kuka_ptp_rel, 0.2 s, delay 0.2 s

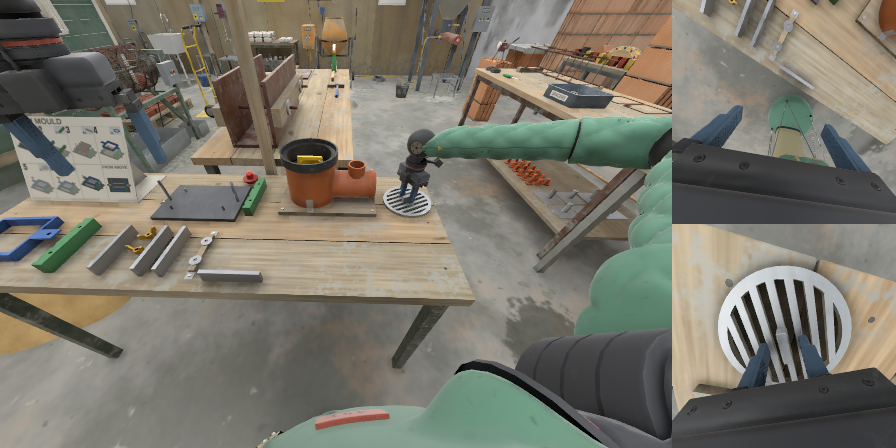R joints 106 69 -120 106 -89 74 -62, 712 -483 29, 0 0 -100, -99 -14 0, 41. L joints 123 56 -92 129 -60 98 -105, 520 198 388, 0 0 -100, 0 -100 0, 110. Torso joints 586. Camera 140 -26 548, 68 -21 -70, -29 -96 0

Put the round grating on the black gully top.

R: PTP_REL {A1 0.00, A2 0.10, A3 0.01, A4 0.20, A5 -0.39, A6 -0.27, A7 0.22}
R: GRIP(1.0)
